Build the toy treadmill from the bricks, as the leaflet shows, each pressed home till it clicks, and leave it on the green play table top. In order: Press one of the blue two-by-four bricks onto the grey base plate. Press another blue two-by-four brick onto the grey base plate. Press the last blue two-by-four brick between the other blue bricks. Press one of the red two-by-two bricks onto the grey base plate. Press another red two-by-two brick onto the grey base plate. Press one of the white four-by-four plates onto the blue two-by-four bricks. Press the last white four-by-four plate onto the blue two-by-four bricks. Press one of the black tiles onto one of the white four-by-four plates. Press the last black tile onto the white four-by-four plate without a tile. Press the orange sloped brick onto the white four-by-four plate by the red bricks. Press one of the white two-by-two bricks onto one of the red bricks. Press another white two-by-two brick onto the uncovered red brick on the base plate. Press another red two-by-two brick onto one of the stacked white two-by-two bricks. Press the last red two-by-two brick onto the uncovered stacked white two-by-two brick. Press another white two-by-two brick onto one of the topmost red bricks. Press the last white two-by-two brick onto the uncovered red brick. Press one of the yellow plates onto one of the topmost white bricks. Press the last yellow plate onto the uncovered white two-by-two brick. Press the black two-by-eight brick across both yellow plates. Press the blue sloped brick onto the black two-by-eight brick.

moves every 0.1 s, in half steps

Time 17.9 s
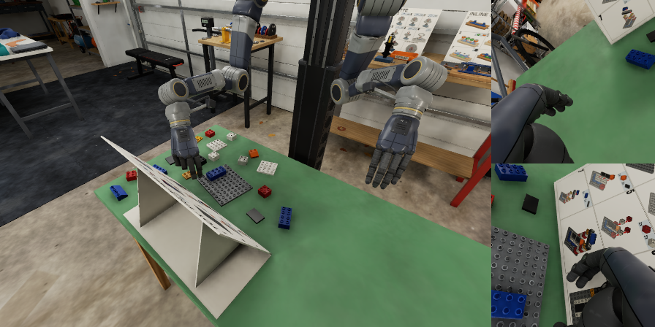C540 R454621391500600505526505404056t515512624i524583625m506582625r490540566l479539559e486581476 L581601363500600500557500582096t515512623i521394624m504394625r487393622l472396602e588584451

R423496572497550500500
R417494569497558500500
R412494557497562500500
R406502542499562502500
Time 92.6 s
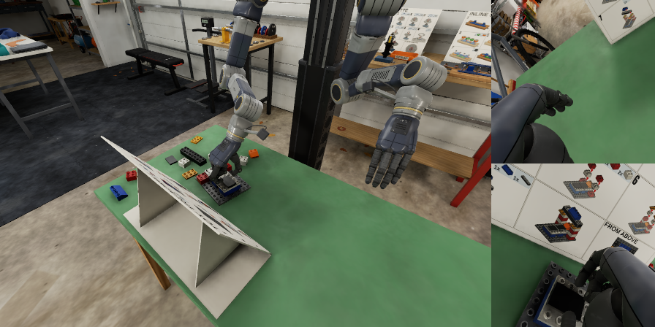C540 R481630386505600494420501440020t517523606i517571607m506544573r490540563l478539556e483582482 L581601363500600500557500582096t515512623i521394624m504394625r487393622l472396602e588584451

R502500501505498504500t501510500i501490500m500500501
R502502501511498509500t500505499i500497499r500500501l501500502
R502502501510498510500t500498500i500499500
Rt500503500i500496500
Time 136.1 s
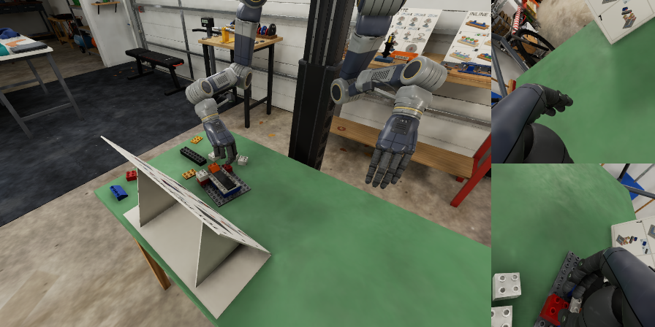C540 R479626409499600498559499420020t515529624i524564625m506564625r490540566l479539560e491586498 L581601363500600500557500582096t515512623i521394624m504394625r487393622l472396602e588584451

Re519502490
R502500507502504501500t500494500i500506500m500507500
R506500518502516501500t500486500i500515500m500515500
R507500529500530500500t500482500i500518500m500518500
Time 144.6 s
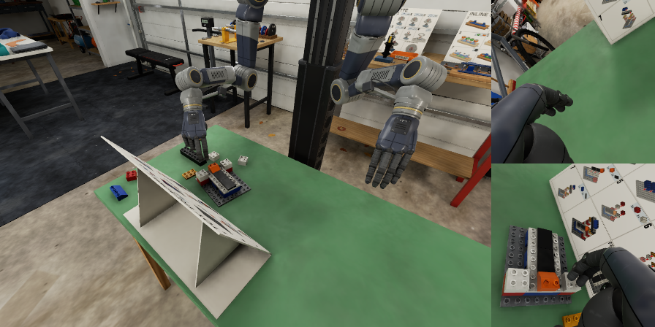C540 R458618409505600501504501400058t515510624i523583625m506584625r490541564l479539557e495586495 L581601363500600500557500582096t515512623i521394624m504394625r487393622l472396602e588584450

R427502494498570496500r500500502l500500502
R431504493500570497500l500500502
R436506489500570497500r500499501
R438506488497570497500e484496494
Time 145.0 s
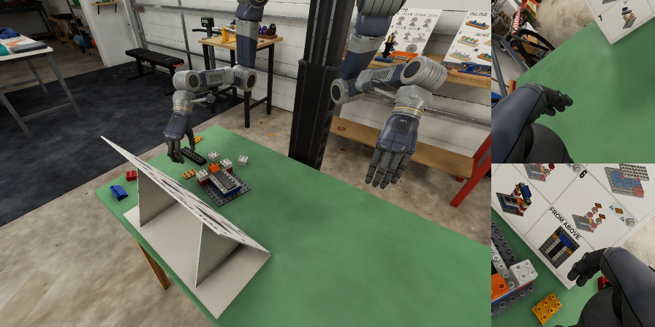C540 R443619407508600497453501412059t515510625i523583625m506584625r490540566l478539559e494586494 L581601363500600500557500582096t515512623i521394624m504394625r487393622l472396602e588584450

R436506486497572497500
R436508484497572497500
R440510479494570498500
R438512478494570498500
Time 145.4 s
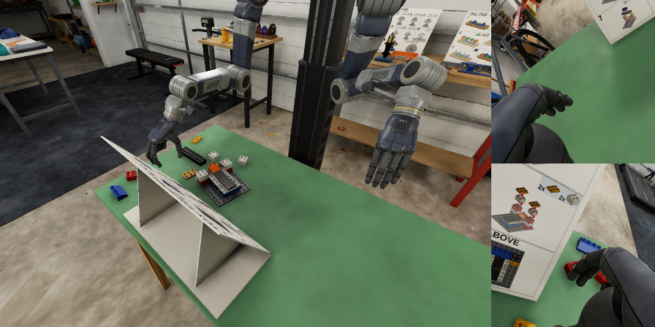C540 R429622402507599489414500448059t515510625i523583625m506584625r490540566l478539559e488585489 L581601363500600500557500582096t515512623i521394624m504394625r487393622l472396602e588584451

R433516474496570499500
R432518470496570499500
R439520468494564501500
R446524468496554502500
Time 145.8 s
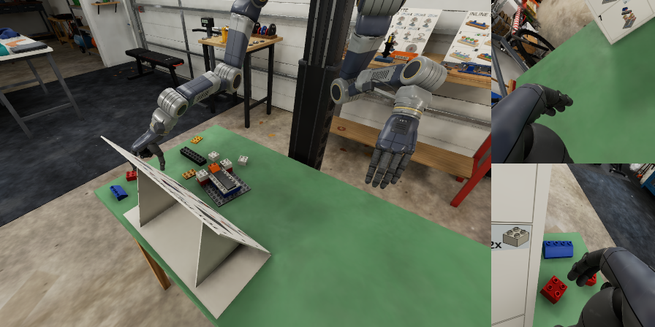C540 R414626395501599484400500495059t515510625i523583625m506584625r490540566l478539559e479580477 L581601363500600500557500582096t515512623i521394624m504394625r487393622l472396602e588584451

R459526474497538500500
R474526481497526500500
R489516491499514502500
R497504500
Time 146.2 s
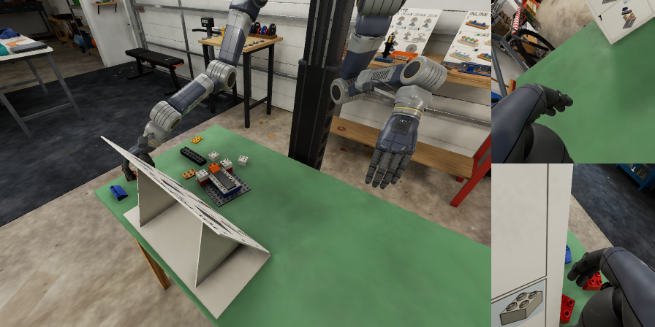C540 R409631392498599483401500512059t515510625i523583625m506584625r490540566l478539559e475574467 L581601363500600500557500582096t515512623i521394624m504394625r487393622l472396602e588584451

hold
hold
R502498501503488500500
R502496501506474499500
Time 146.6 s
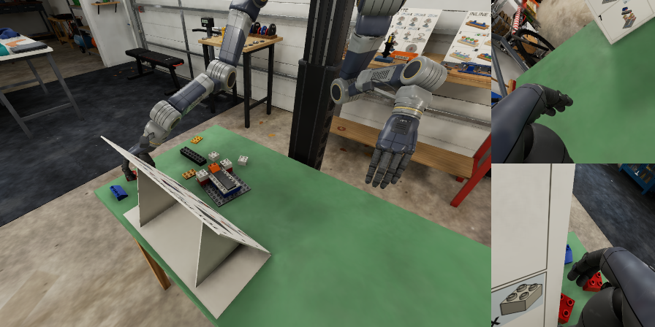C540 R409631392499599485400500505059t515510625i523583625m506584625r490540566l478539559e475574467 L581601363500600500557500582096t515512623i521394624m504394625r487393622l472396602e588584451

R502494501506458499500
R500494503507448501500
R502494501509446502500
R502494501509446502500
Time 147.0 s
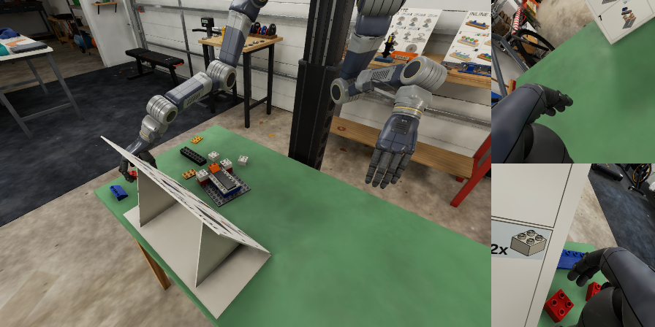C540 R409630392503600491405500468059t515510625i523583625m506584625r490540566l478539559e474576472 L581601363500600500557500582096t515512623i521394624m504394625r487393622l472396602e588584451

R502498501509444505500
R502502501509446505500
R502504501506452505500
R502502501505458504500
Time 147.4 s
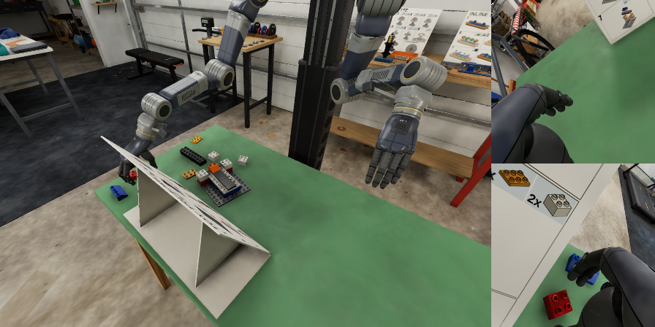C540 R409630392501600498424500435059t515510625i523583625m506584625r490540566l478539559e472576476 L581601363500600500557500582096t515512623i521394624m504394625r487393622l472396602e588584451

R502502501503468503500
R502500501503478503500
R502500501
hold
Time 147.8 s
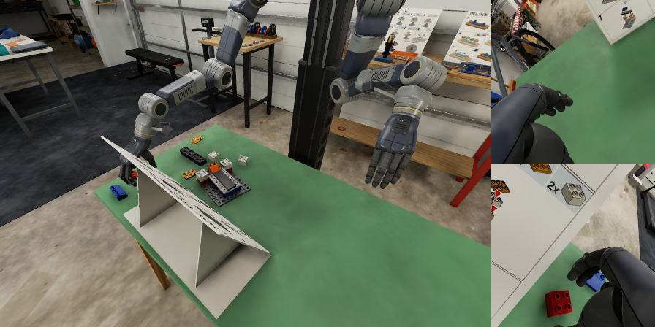C540 R410631392500600500434500425059t515510625i523583625m506584625r490540566l478539559e470575477 L581601363500600500557500582096t515512623i521394624m504394625r487393622l472396602e588584451

hold
R500496500498512499500
R499496502495526496500
R502494501493540496500
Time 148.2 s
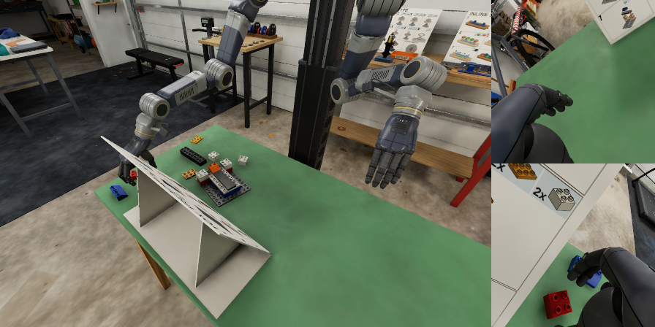C540 R409630392502600498424500435059t515510625i523583625m506584625r490540566l478539559e471576476 L581601363500600500557500582096t515512623i521394624m504394625r487393622l472396602e588584451

R502494501493550496500e508502491
R499494502493556496500
R499496502491556495500
R502498501490556497500
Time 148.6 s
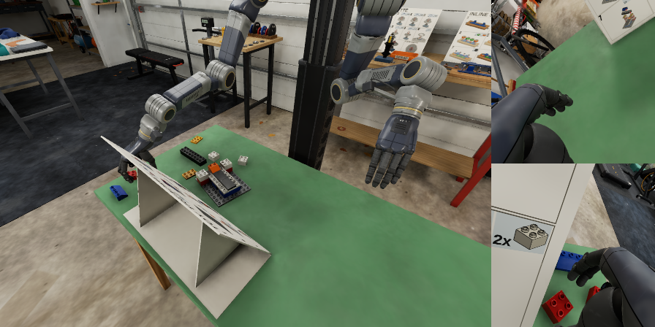C540 R409630392503599490404500471059t515510625i523583625m506584625r490540566l478539559e473576473 L581601363500600500557500582096t515512623i521394624m504394625r487393622l472396602e588584451

R502502501491554498500
R502502501493548499500
R502502501493542499500
R502504501494532501500
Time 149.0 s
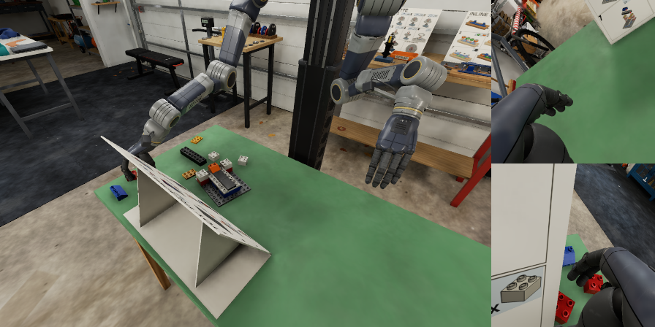C540 R409630392499599484400500505059t515510625i523583625m506584625r490540566l478539559e475575469 L581601363500600500557500582096t515512623i521394624m504394625r487393622l472396602e588584451

R502502501496522502500
hold
R502498501498502499500
hold
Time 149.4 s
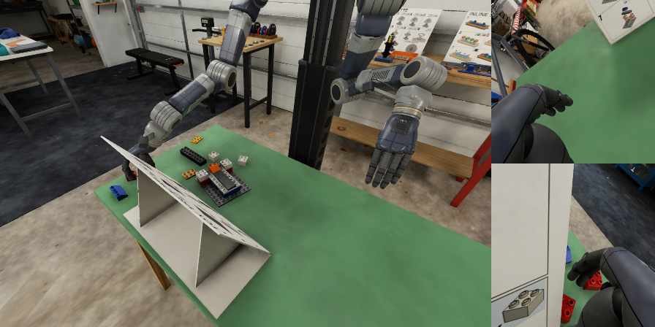C540 R409631392498598483401500512059t515510625i523583625m506584625r490540566l478539559e475574467 L581601363500600500557500582096t515512623i521394624m504394625r487393622l472396602e588584451

R500500503500500500500
hold
R502502501t500503500i500495501m500496501
R502512501t500511500i500487501m500488501
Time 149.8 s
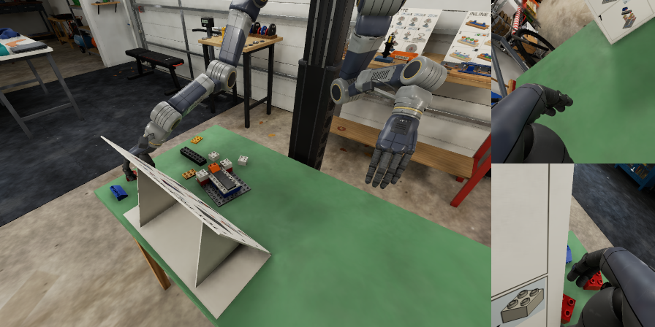C540 R409631392498599483401500512054t515512625i523580626m506581625r490540566l478539559e475574467 L581601363500600500557500582096t515512623i521394624m504394625r487393622l472396602e588584451

R500524503500502500500i500488500m500488500
R500526503t500511500i500487500m500487500
R502520501t500511500i500494500m500494500
R502510501t500504500i500495500m500495500
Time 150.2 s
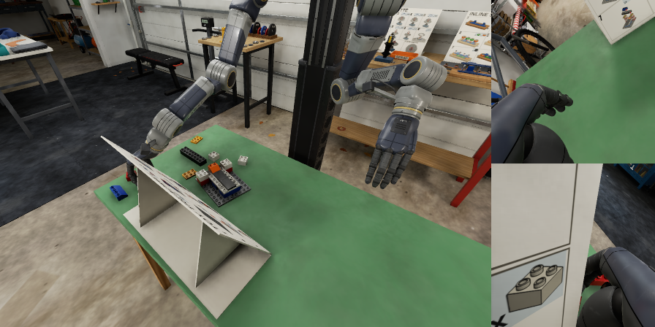C540 R409636392498599483401500513029t515523625i524567626m506568626r490540566l478539559e475573466 L581601363500600500557500582096t515512623i521394624m504394625r487393622l472396602e588584451

Rt500505499i500495499m500496499
Rt502518494i499489496m499490496r500501498l501500498
R500500503t503530489i498484494m499486493r500500497
R500490503i498485495m499486494l501500497
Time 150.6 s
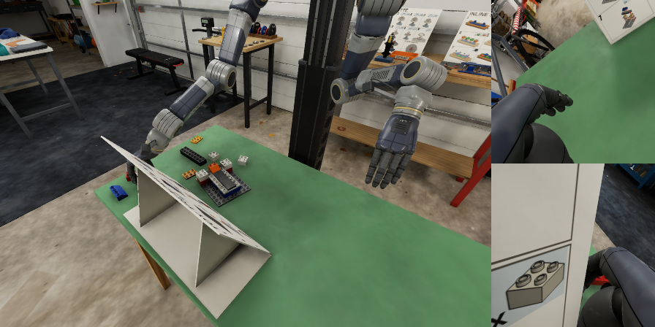C540 R409637392498599483401500513026t515525624i524565625m506566625r491540563l479539558e475573466 L581601363500600500557500582096t515512623i521394624m504394625r487393622l472396602e588584451

R502478501t503532488i498484495m500486494r500500497
R502464501t503533487i498483494m500485494l501500498
R500460503t503532488r500500497l500500498
R500474503t503530489i497484495m499486494l500500498
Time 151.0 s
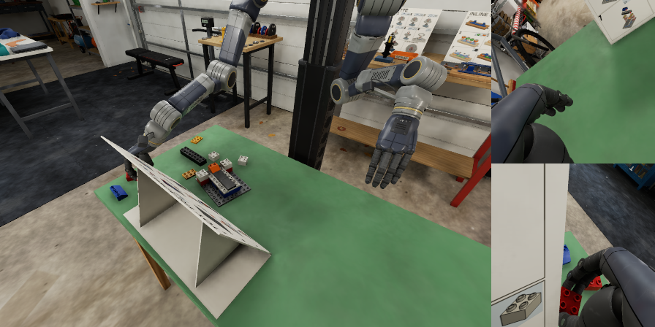C540 R409629392498598483401500513025t515525624i525565625m507566625r491540560l479539555e475574467 L581601363500600500557500582096t515512623i521394624m504394625r487393622l472396602e588584451

Rt503527491i497486496m498487495r499500497l500500498
R502498501t503524492i497487496m498489495l500501498
Rt502522493i498488496m499490496r500501498l500501498
R503496505500498500500t502520495i499489497m500491497
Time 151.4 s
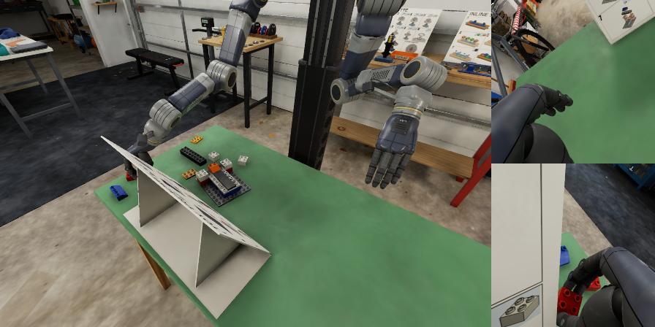C540 R409629392498599483401500512026t515525624i523566625m506566625r490541558l479540552e475574467 L581601363500600500557500582096t515512623i521394624m504394625r487393622l472396602e588584451

R516484521500492500500t502520494r500501499l500501499
R532474539500486500500t502523493i499488496m500490496r499501499l500501499
R558468558500474500500
R583468566500460500500t503525492i498486496m499488495r500501499l500501499
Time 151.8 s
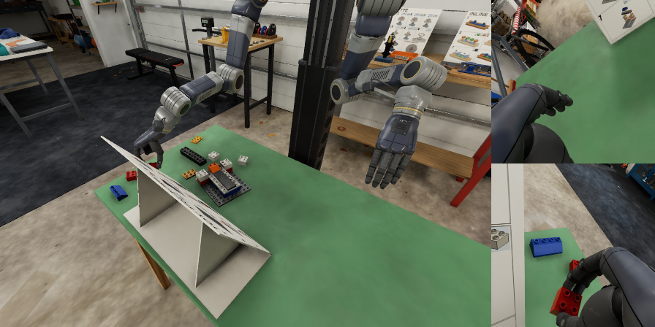C540 R419624401500599483400500497026t515525624i524565625m507566625r490542557l478541551e482581477 L581601363500600500557500582096t515512623i521394624m504394625r487393622l472396602e588584451

R605472552500452500500t503527491m499487495r500502499
R615476530500448500500t503528490i497485495
R616482497500448500500
R612490470501450498500
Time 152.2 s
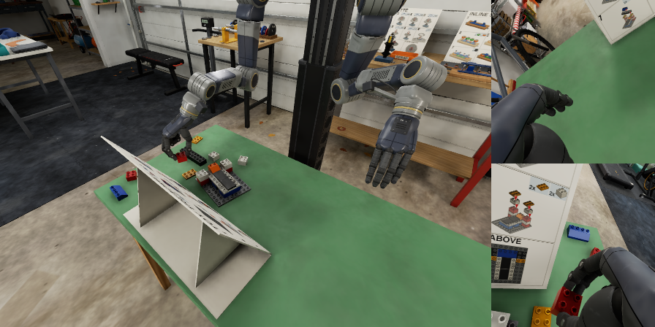C540 R440619406505599484406499465026t515525624i523566625m507566625r490543556l478542551e497586493 L581601363500600500557500582096t515512623i521394624m504394625r487393622l472396602e588584451

R595500457501458498500t503527491
R575506453500468500500
R550514461500480500500t503526491i499486495m499488495
R530518473498488499500t502525492
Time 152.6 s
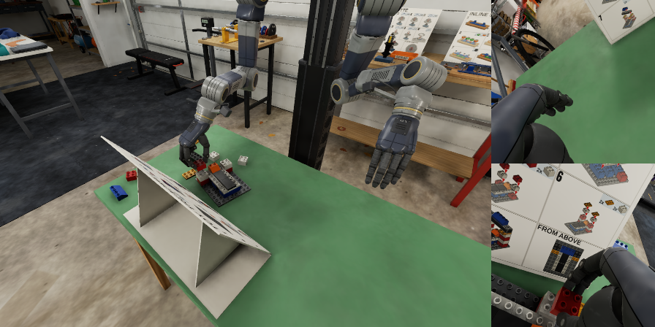C540 R458621396509599487418500442026t515525624i523565625m506566625r490543556l478542551e497586493 L581601363500600500557500582096t515512623i521394624m504394625r487393622l472396602e588584450

R513512487498494499500
hold
hold
hold
R498506499500504500500
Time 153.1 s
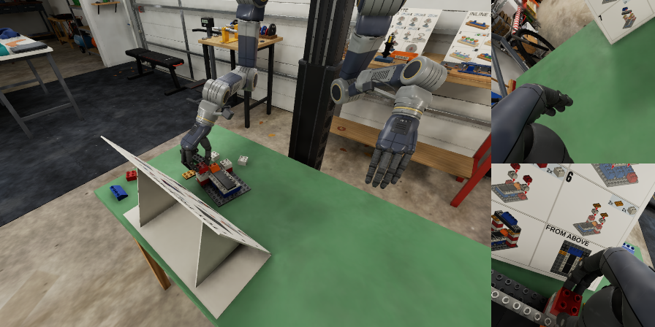C540 R459622395510599486420500441026t515525624i524565625m506566625r490543556l478542551e497586492 L581601363500600500557500582096t515512623i521394624m504394625r487393622l472396602e588584451

R497510497500506500500
R497510497
R499508502
hold
